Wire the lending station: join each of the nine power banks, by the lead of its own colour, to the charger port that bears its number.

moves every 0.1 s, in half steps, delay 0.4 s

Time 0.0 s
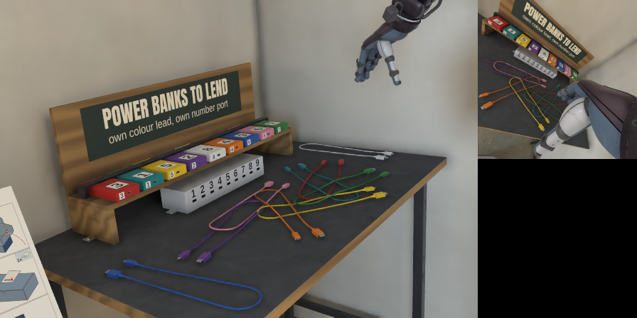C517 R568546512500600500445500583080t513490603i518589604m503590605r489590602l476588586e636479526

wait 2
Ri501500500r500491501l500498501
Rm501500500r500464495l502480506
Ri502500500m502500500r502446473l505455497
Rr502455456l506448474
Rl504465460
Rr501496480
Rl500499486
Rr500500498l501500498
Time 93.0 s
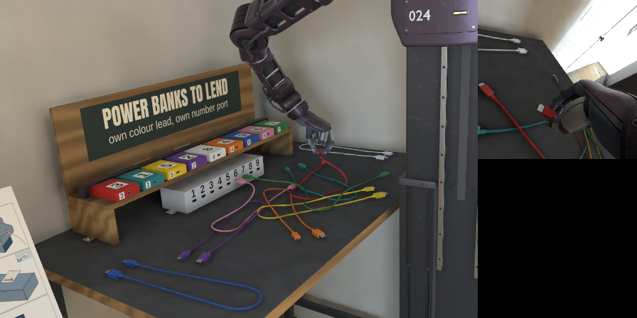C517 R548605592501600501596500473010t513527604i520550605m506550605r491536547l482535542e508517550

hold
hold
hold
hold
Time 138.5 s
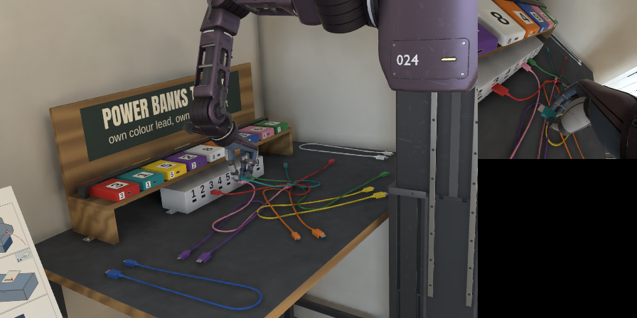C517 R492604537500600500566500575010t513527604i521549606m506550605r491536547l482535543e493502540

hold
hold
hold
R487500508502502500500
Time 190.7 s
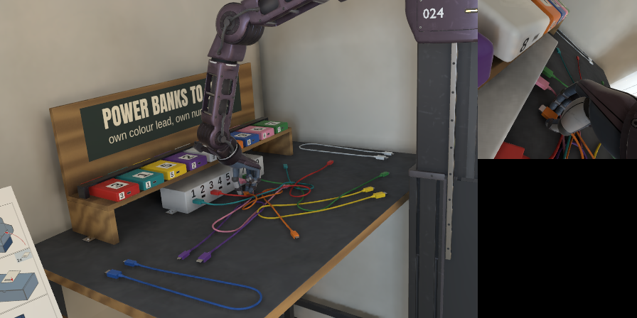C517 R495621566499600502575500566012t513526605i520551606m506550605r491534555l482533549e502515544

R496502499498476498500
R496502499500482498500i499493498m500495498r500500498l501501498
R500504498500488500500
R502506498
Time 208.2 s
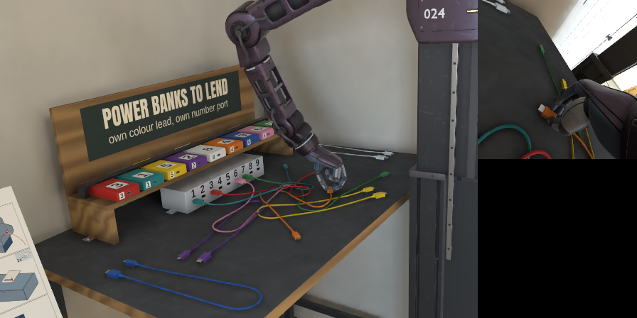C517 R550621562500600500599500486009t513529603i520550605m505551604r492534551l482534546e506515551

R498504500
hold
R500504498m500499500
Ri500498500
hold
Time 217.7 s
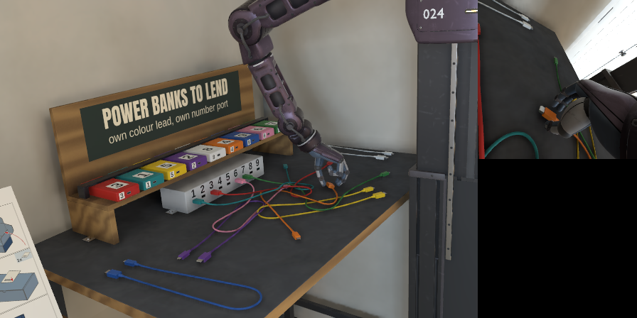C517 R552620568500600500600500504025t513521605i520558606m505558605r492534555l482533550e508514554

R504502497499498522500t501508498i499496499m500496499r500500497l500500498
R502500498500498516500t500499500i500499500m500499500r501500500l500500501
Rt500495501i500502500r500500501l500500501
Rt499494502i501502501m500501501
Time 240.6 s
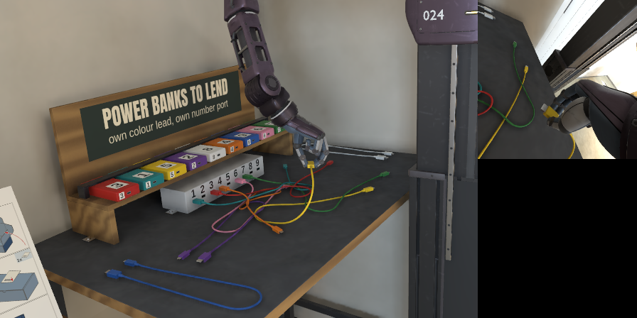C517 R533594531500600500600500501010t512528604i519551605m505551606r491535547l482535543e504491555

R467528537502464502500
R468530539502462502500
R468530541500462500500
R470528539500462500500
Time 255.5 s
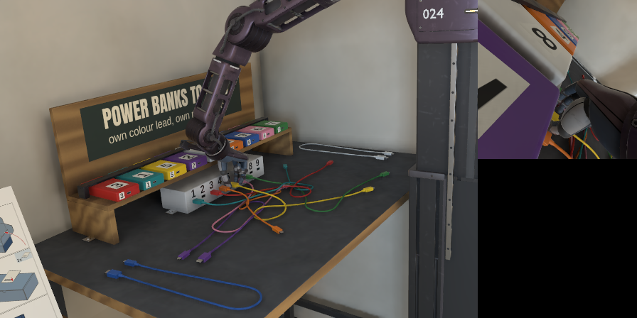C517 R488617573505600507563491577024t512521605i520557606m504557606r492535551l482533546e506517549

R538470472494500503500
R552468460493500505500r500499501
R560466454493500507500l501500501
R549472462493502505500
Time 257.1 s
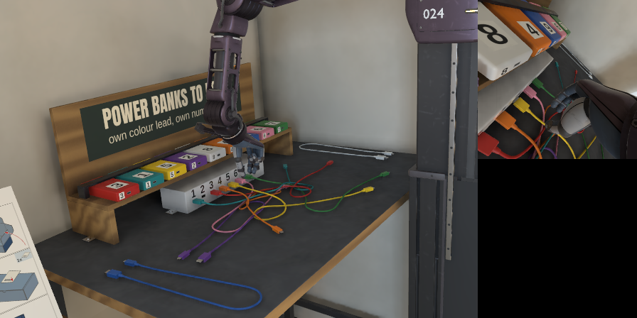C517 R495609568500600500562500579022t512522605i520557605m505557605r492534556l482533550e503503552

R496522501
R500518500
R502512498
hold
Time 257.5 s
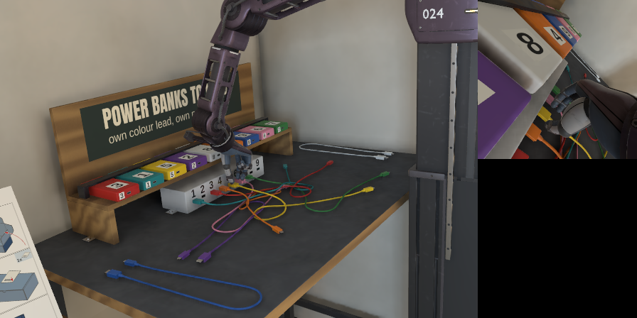C517 R489615572500600500561500579022t512522605i520557605m505557605r492534556l482533550e505511552

R502498498500500500500
Rt500499500
hold
Rt500505500i500495500m500495500
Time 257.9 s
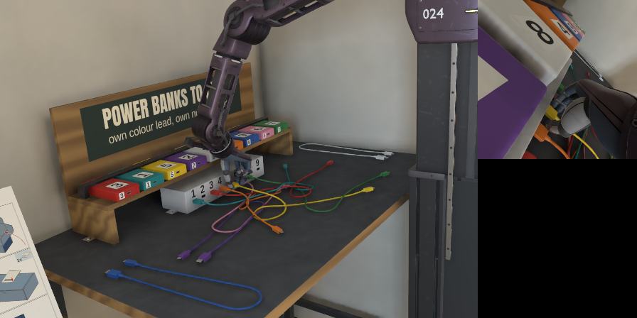C517 R489618572500600500561500579022t512522604i520557605m505557605r492534556l482533550e506514551

hold
Rm500494500
Rt500505500i500495500m500494500
Rt500500499i500500499m500494500
Rt501508498i499496499m500496498r500500499l501500499
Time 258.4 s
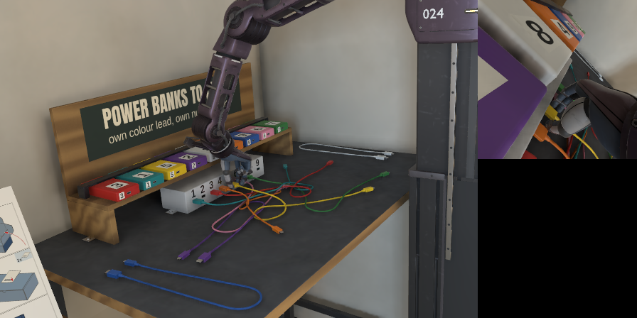C517 R489617572500600500561500579018t512524605i520555605m505555606r492534556l482533550e506514551

Rt503523491i498490496m499490494r500500497l501500498
Rt505536481i497483493m499485490
Rt505537479i497482492m499483490l501500498
Rt505534480i497479491r500500498l501500498
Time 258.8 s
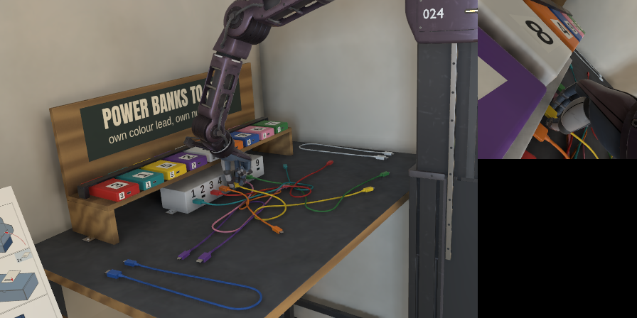C517 R489617572500600500561500579013t513525605i520552605m505550607r492534556l482532550e506514551

R498500498502500498500i498480491r500500498
R500500498504500497500t505534480m499484491r500500498l500500498
R498498498506500497500t505534480i496479491r500500498l500500498
R496498499506498497500
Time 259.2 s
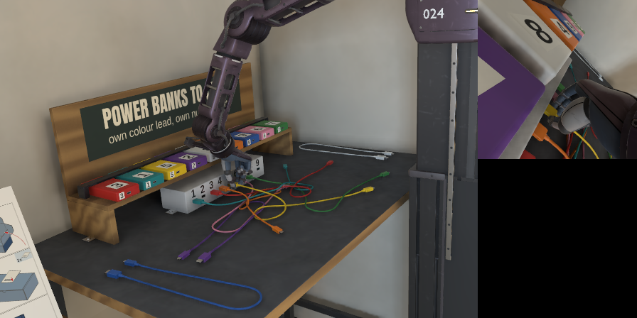C517 R489617572500600500561500579007t513530603i517552605m505548604r492534553l483533548e506514551

R492498499506498497500t505535480m498483491r500500498l500500498
R490498502506500497500
R488498502506500497500
R487500506i499478491r500501498l500501499
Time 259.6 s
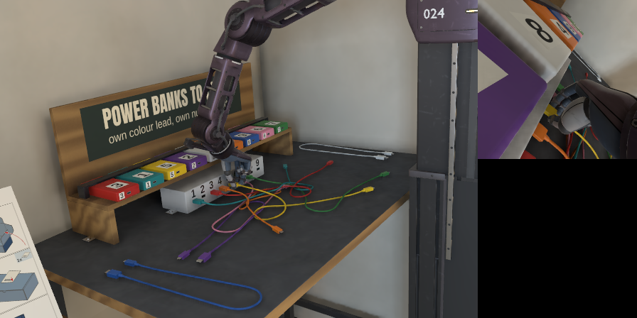C517 R490617572503600503561496579007t513530603i520552605m506548604r492534551l483533546e506516550

R485498506
hold
R487498506i499477490m501481489r500501499l500501499
hold
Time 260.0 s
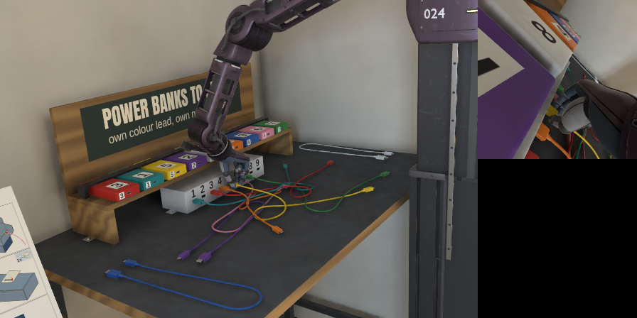C517 R489617572506600506561492579007t511531603i517553606m503548605r492534549l482533544e506519549

hold
R485496506506498499500
R484496504508498497500
R484496504500498502500
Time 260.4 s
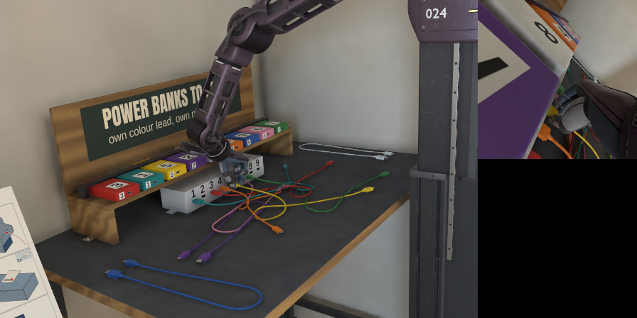C517 R489618572506600506561492579007t511532603i519553606m503549605r492535548l482534543e506519549

R488496504493498507500
hold
R488494502500500502500
hold
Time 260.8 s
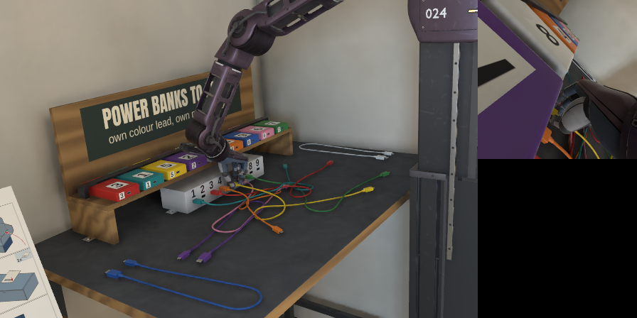C517 R488618573508599509561488579007t510531603i522553606m504549605r492535547l482534543e507520548

R488496502502498502500
hold
hold
R484496502
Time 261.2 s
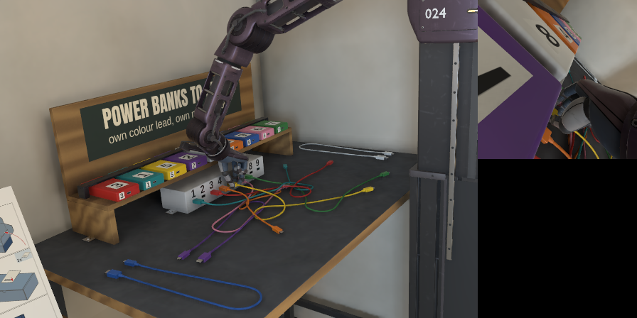C517 R488617573507600506561491579007t511531603i522553606m504549605r492535547l482534543e506519549

R482496503
R482496503
R480496503
hold
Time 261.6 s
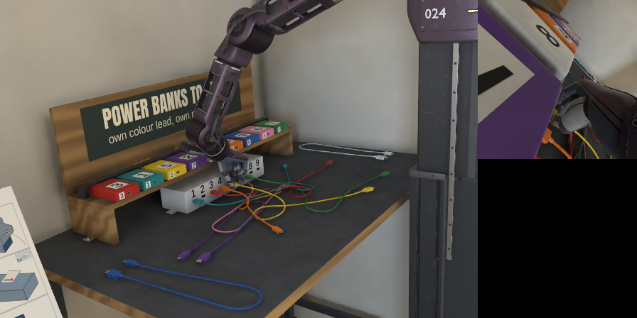C517 R488617573507600506561491579007t511531603i522553606m504549605r492535547l482534543e506519548

hold
hold
R488496504t506531484i495479492m501483491r499501499l500501500
R494496503t505528486i495481493m501484492
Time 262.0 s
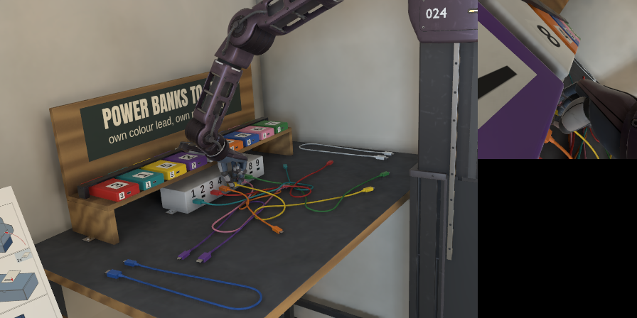C517 R488617572507600506561491578007t511531603i522553606m504549605r492535547l482534543e507520548

R498498500t505526488i496482493m501486493
R504498499t505525489i496483494
Rt505524490m503488494
R502498500t504523490i497484494
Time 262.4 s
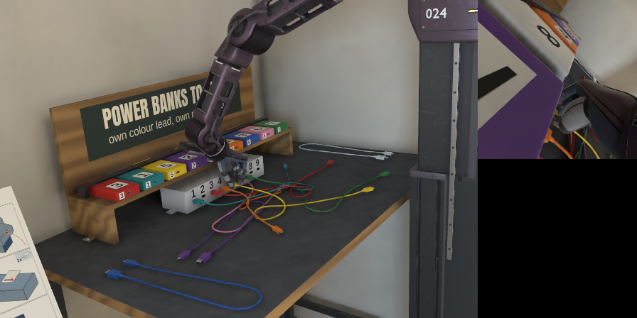C517 R488617573506600506561491579007t511531604i521553606m502548605r491536547l482535543e506519549

hold
Rt504523491
Rt503522491i497485495m501489495
Rt503516494i497490496m502493496r500500501l500500501
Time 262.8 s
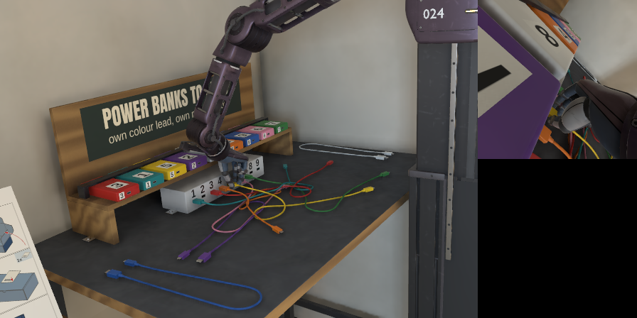C517 R488617573506600506561491579007t512530604i521552606m503548605r491536547l482535543e506518549

Rt501503498i498498498m502502499r500498505l501498504
Rt501494500i499504499m502508500r500499505l501498506
Rt501493500i499504499m501509500r500498507l500499504
Rt500492501i500504500m501510501l500500502
Rt500496500i500502500m501508501l500500501
Rm500502500l500500501
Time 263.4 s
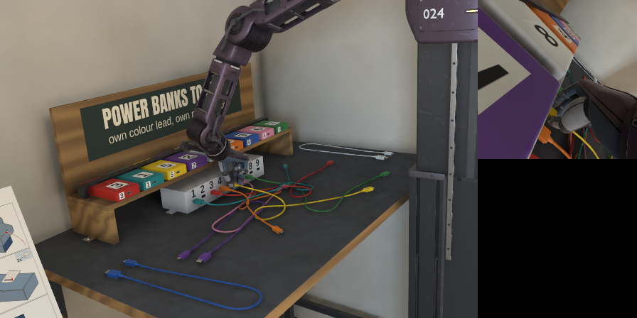C517 R488617572506600506561492579010t512529604i520553606m505549605r491535549l482534545e506518549

Rl500500501
Rl500500501
Rm500501501
hold
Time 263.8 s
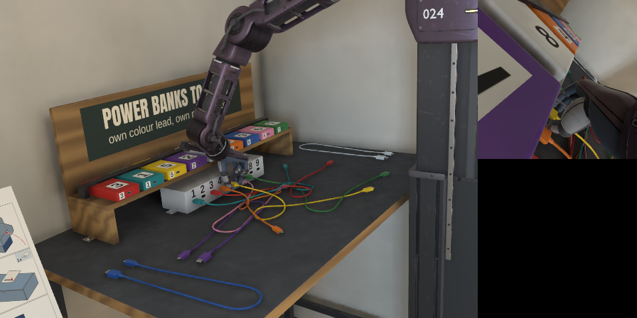C517 R488617573506600507561491579022t513523604i520557605m505557605r491534555l482533549e506518549

Rt500498501
R503496495m500500501
R505492495
R505486495m500499500
R509480493m500499499
R524474482498500502500t500501500
R538470472495500505500
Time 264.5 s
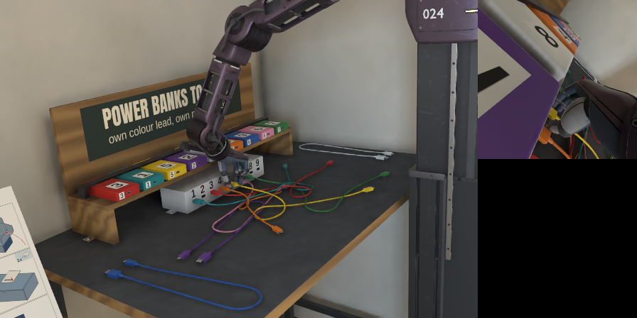C517 R488617572506600507561491579023t513522605i520557605m505558606r491534555l481533549e506517549

R553466462493500505500
R558466457493500505500
R549472464492500503500
R533480477494502503500
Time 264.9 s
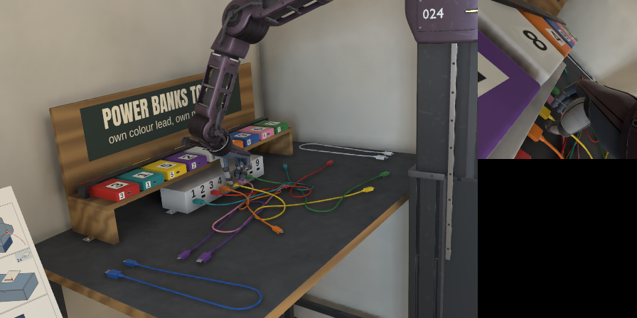C517 R492613570504600506561493579023t513521605i520557605m505557605r491534555l481533549e504508551

R516490487
hold
R502500498
hold
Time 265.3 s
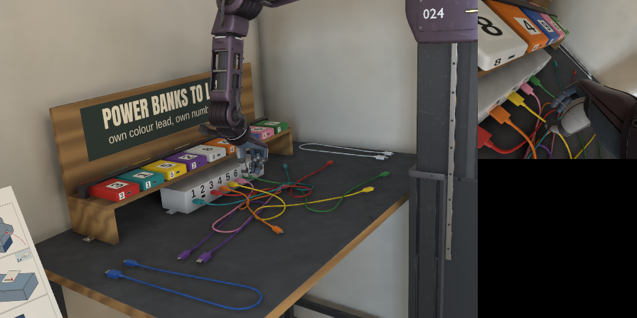C517 R502606562500600500561499580022t513522605i520557605m505557605r491534555l481533549e502498552

R501498496500498500500
R498498488500494500500
R495500479500486500500
R491500465500478500500
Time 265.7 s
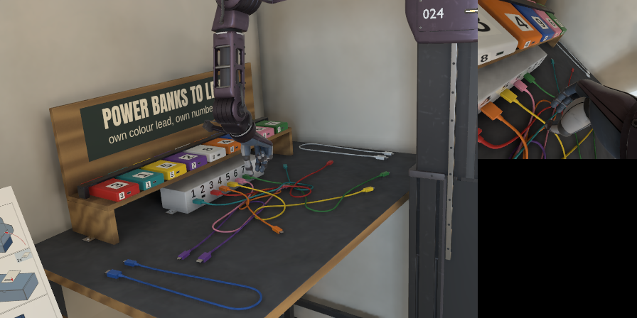C517 R503606562500600500561500579022t513522605i520557605m505557605r491534555l481533549e502498552

R484500452500470500500
R481498444500464500500
R483498442502462500500
R481500440500462500500
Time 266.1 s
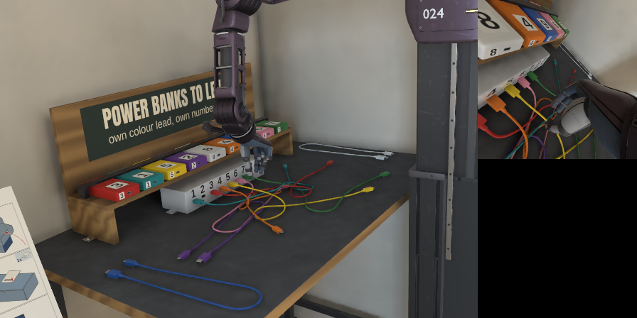C517 R502606558500600500553500585022t513522605i520557605m505557605r491534555l481533549e502499552

R481500440500462500500
R481500440500462502500
R483500442500462502500
R483500442500462500500
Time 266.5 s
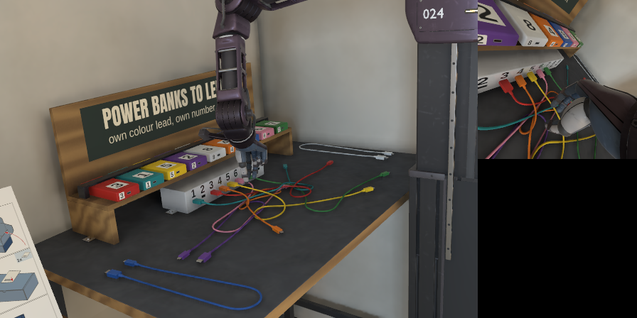C517 R498606546501600500528500596022t513522605i520557605m505557605r491534555l481533549e502503551

R481500440500462500500
R483500440500464500500e490518473
R483500440500462500500e480506461
R481498440500462500500e477500457
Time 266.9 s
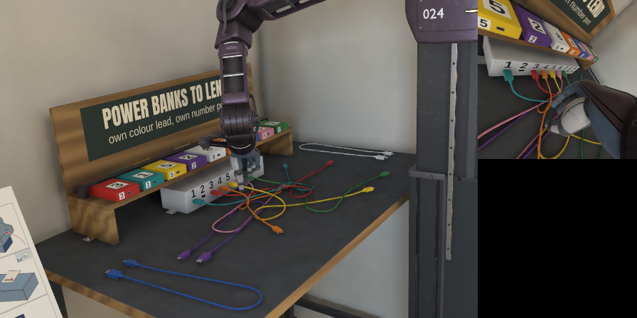C517 R493606533501600500500500600022t513522605i520557605m505557605r491534555l481533549e502510548

R481498440500462500500e479500457
R481498442500462502500e482500460
R483500442500462502500e484500462
R483500442500462500500e489504465
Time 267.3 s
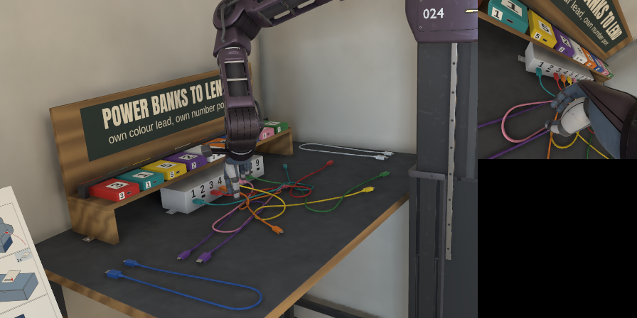C517 R489606521501600500472500596022t513522605i520557605m505557605r491534555l481533549e499512541

R481500442500462500500e491504471
R483500442500462500500e491502469
R483498442500462500500e488498463
R481498440500462500500e488494463
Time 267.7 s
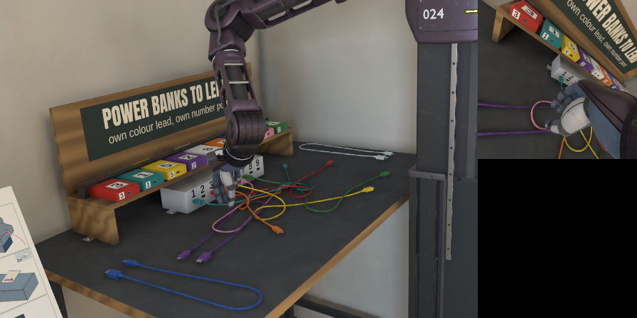C517 R485606509500600501447500585022t513522605i520557605m505557605r491534555l481533549e496513533

R481500442498462500500e491496469
R484502446498464500500e496502476
R486504451500468500500
R491514467500478502500
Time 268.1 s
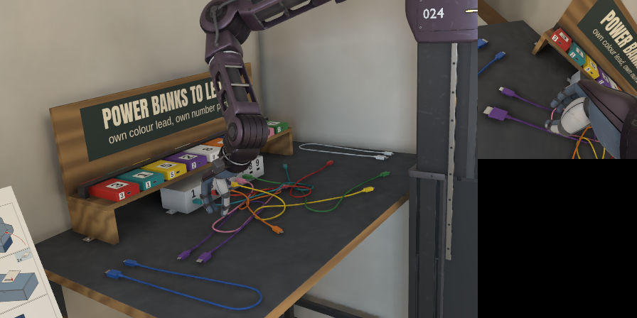C517 R481606496500600501425500566022t513522605i520557605m505557605r491534555l481533549e494513525

R495520483
R499516494500496500500
hold
hold
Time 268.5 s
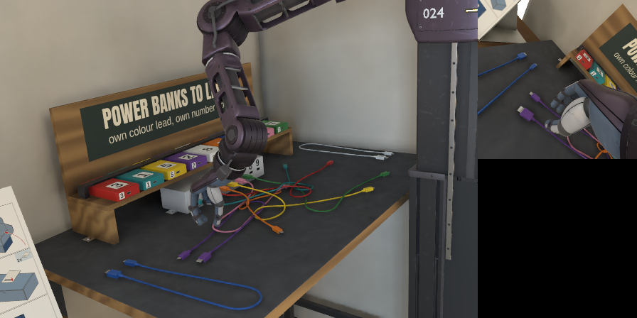C517 R477607487500600501412500548022t513522605i520557605m505557605r491534555l481533549e493514520

hold
hold
hold
R502498502
hold
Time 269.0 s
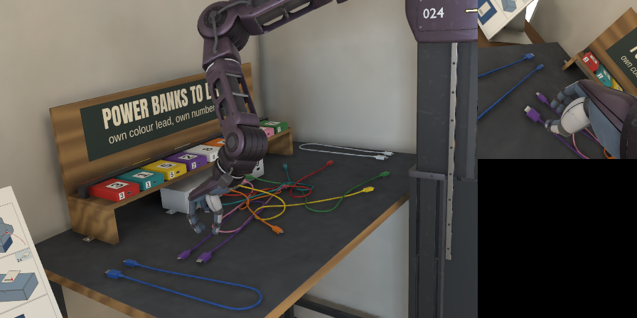C517 R477609486500600501411500546022t513522605i520557605m505557605r491534555l481533549e493515519

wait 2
R497512494500504500500
R492526489500506500500
R492538485498506500500
R492542487498506500500
R495538491
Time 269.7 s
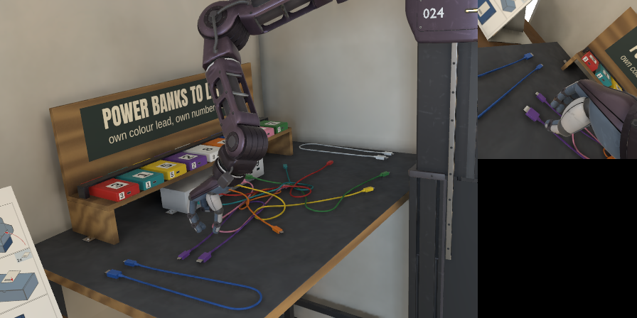C517 R477610486500600501411500546022t513522605i520557605m505557605r491534555l481533549e493516518

R499528496
R502520500
R502512500
R502506500
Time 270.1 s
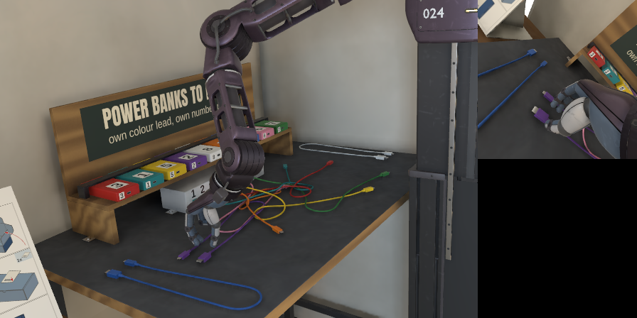C517 R475618484500600500414500550022t513522605i520557605m505557605r491534555l481533549e495522512

hold
hold
R502498500500498502500
R500496498500494502500t500500499
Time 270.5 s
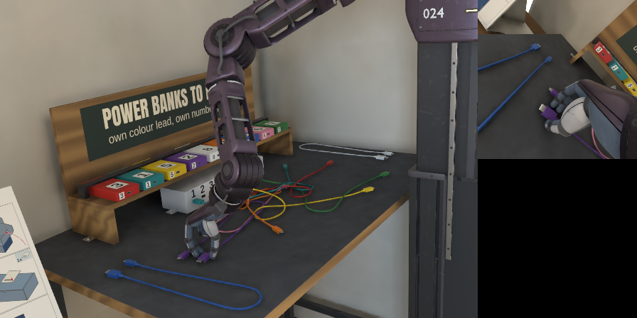C517 R474622483500600500414500550022t513522605i520557605m505557605r491534555l481533549e496524511

R500496498500490500500
R500498498500488500500
R500500498500488500500
R500502498500492500500
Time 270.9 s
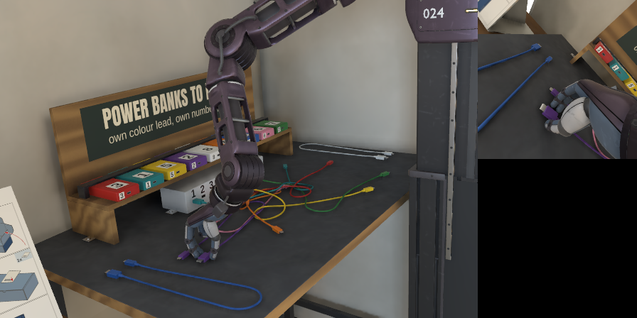C517 R474622483500600500413500549022t513522605i520557605m505557605r491534555l481533549e496524511

hold
hold
hold
Rt500503500i500495500m500495500l501499501
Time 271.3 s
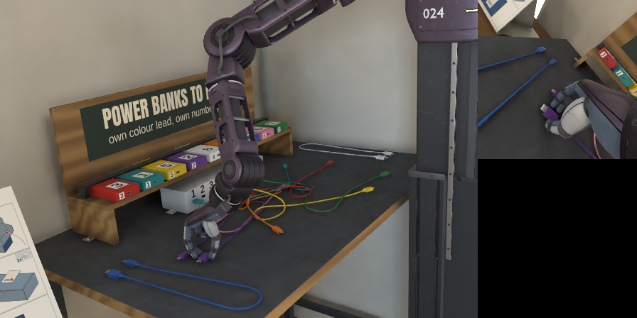C517 R474622483500600500409500542022t513522604i520557605m505557605r491534555l481533549e496523512

hold
Rt500503501i500495500m500495500
Rt500503501i500495500m500495500
Rt500503500i500495500m500495500
Rt500501500i500499500m500499500
Rt501510497i499496498m500497498l500500499
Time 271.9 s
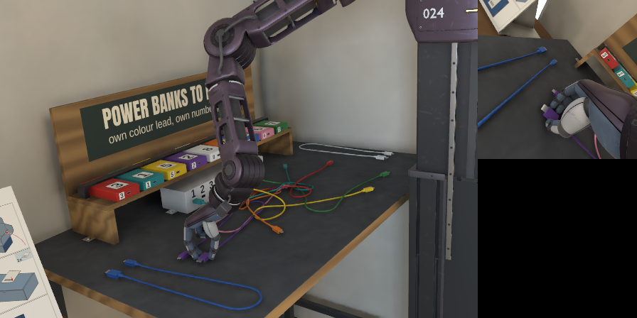C517 R474622483500600500409500542016t513524604i520553605m505553605r491533555l482533550e496523512

Rt502519494i498493497m499493496r500500498l500500498
Rt502524491i498490496m499490495l501500498
Rt502522491r500500497l501500498
Rt502522491i498488496m500489495l501501498
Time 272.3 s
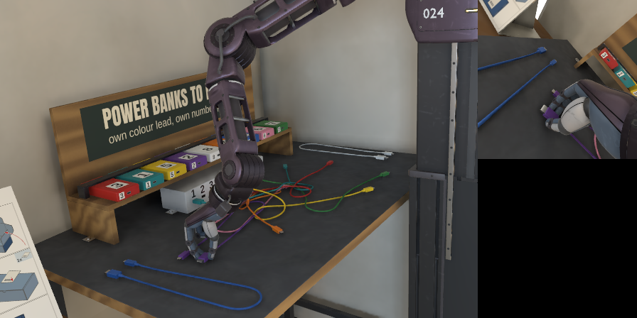C517 R474622483500600500409500542013t513525605i520551606m505550606r491533555l482533550e496523512

Rr500500498
Rt502521492r500500498l500500498
hold
Rr500500498l500500498
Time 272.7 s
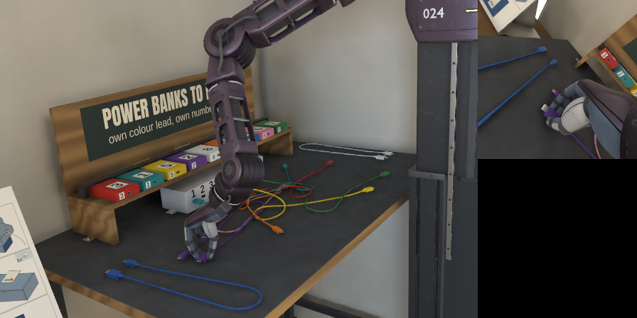C517 R474622483500600500409500542010t513527604i520551605m505550605r491533553l483533547e496523512

hold
Rr500501498l500501498
hold
hold
R502490500
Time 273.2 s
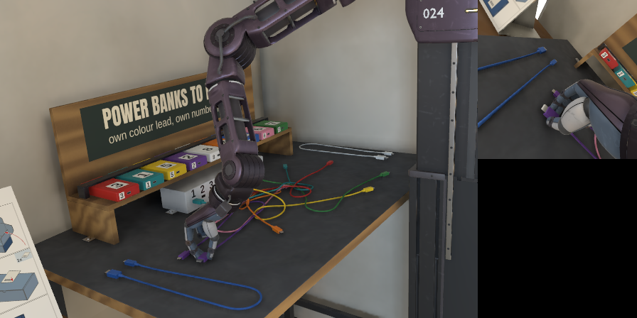C517 R474622483500600500409500542010t513527604i519551605m506550605r492534549l482534544e496523512

R502480500r500501499l500501499
R502464500
R502454500
R502446500
R502444498i499489496r500501499
R502454498
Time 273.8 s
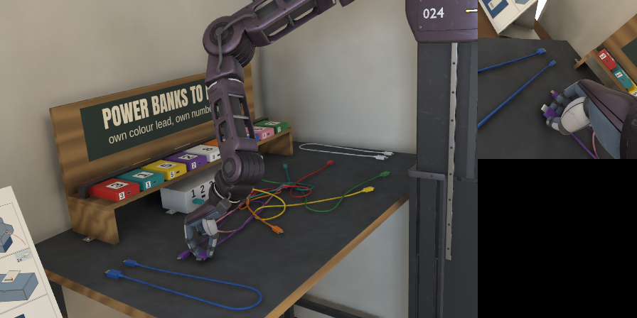C517 R474619483500600500409500542010t513527604i519551605m506550605r492535548l482534543e495521514

R502470500
R502486500
R502494498
hold
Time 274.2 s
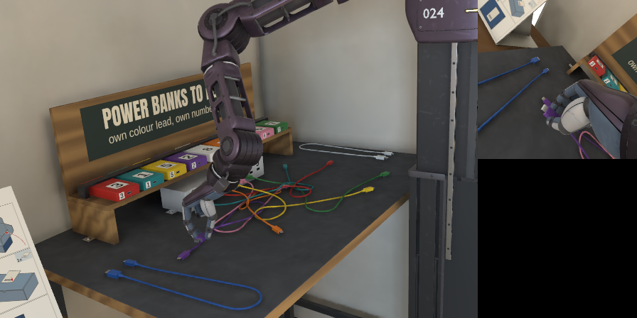C517 R474608483500600499409500542010t513527604i520551605m506550605r492535547l482535543e493514519

hold
hold
R502498500e498498500
Re497502505
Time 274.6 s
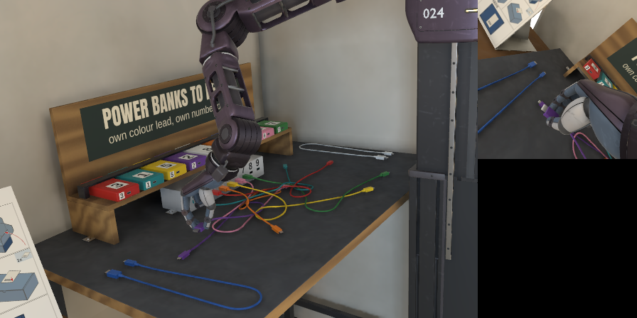C517 R474605483500600500409500542010t513527604i520550605m506550605r492536547l482535543e493513520

Re498508510
Re496512515
Re497514519
Re499518518
Re499516518
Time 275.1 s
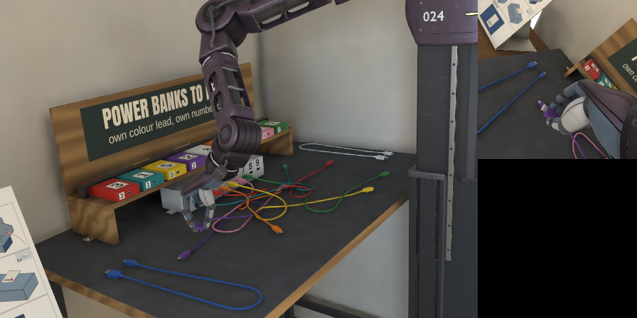C517 R474606483500600500409500542010t513527604i520550605m506550605r492536547l482535543e492514520

Re500516516
Re500516514
R502500500
Re501508506
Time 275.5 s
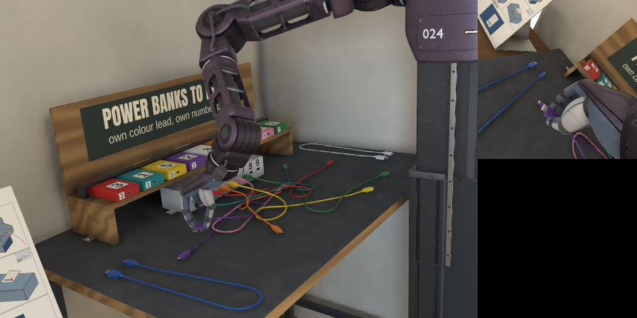C517 R474605483500600500409500542010t513527604i520550605m506550605r492536547l482535543e492517524

hold
hold
hold
R505500505500504500500
